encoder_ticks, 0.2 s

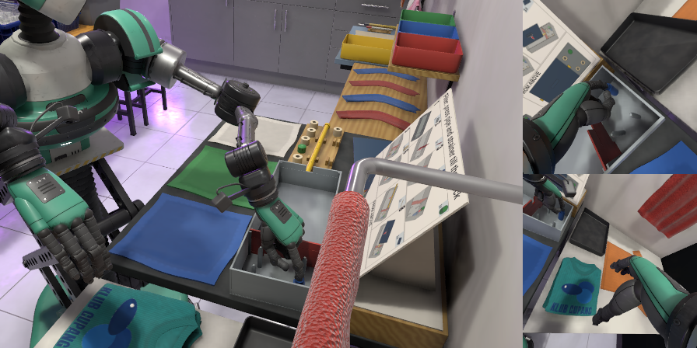R joints 113 68 -91 128 -108 74 -125, 470 -185 198, -1 -1 -100, 99 14 -1, 96, tips 15 -12 123, 21 106 124, 4 106 125, -13 107 122, -28 104 102. L joints 73 29 -64 84 41 -83 58, 624 117 53, -11 -3 -99, -98 -18 11, 0, tips 33 -78 95, 29 -112 120, 5 -41 64, -10 -38 59, -22 -37 55. Torso joints 224. Base. Camera 969 -353 664, -53 63 -57, 75 66 4
3331,2825,1011,3507,821,2893,622,96,15,-12,123,21,106,124,4,106,125,-13,107,122,-28,104,102,2881,2381,1316,3002,2512,1108,2708,0,33,-78,95,29,-112,120,5,-41,64,-10,-38,59,-22,-37,55,224,0,0,2048

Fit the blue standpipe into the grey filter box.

3331,2825,1011,3508,821,2894,623,96,15,-12,123,21,106,124,4,106,125,-13,107,122,-28,104,102,2867,2414,1326,3017,2541,1161,2629,0,33,-78,94,26,-111,121,5,-41,64,-10,-38,59,-22,-37,55,224,0,0,2048
